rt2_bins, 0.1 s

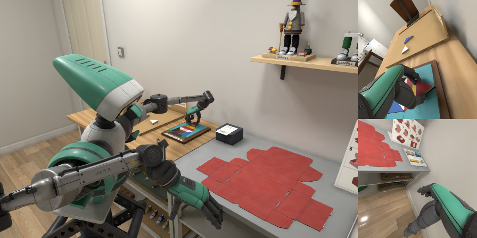R 404 -290 226, 0 0 -100, 100 0 0, 96, tips 15 -12 123, 21 106 124, 4 106 125, -13 107 122, -28 104 102. L 366 722 43, -1 0 -100, 95 -33 -1, 33, tips 15 -22 124, 24 -72 126, 6 -69 125, -11 -43 56, -22 -42 51. Base. Camera 424 -804 725, -9 92 -39, 100 8 -3

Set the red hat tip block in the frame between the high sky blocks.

0 128 128 128 128 128 128 0 128 128 128 128 128 128 128 128 128 128 128 128 128 128 128 129 128 127 128 128 128 205 128 128 128 128 128 128 128 128 128 128 128 128 128 128 128 128 128 128
